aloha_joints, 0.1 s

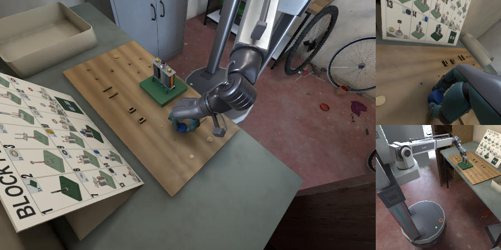R joints -18 76 237 -38 -77 97, 766 120 834, 1 1 -100, 35 -94 -1, 23, tips 15 28 122, 24 65 123, 6 67 122, -8 30 76, -17 31 67. Torso joints 704. Base. Camera 1009 247 1325, -46 -21 -86, -57 81 11
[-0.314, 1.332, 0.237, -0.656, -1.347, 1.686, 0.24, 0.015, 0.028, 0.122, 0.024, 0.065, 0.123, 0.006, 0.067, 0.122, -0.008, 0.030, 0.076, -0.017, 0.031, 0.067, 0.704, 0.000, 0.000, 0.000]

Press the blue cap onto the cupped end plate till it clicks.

[-0.315, 1.332, 0.237, -0.656, -1.347, 1.686, 0.08, 0.017, 0.046, 0.115, 0.022, 0.055, 0.121, 0.006, 0.058, 0.120, -0.008, 0.029, 0.072, -0.015, 0.030, 0.063, 0.704, 0.000, 0.000, 0.000]
